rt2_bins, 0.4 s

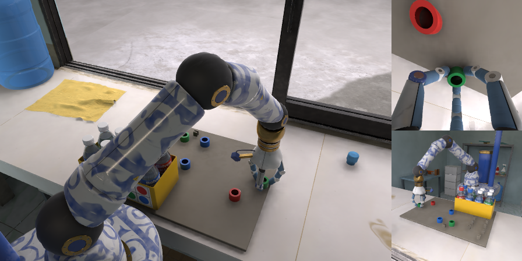R 574 -98 26, 0 0 -100, 96 29 0, 32, tips 0 -24 146, 20 12 146, -21 12 146. Base. Camera -18 -388 748, 56 54 -63, 67 -74 -3

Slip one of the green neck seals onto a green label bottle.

0 121 135 153 128 128 128 226 128 130 128 126 127 127 130 127 127 128 128 128
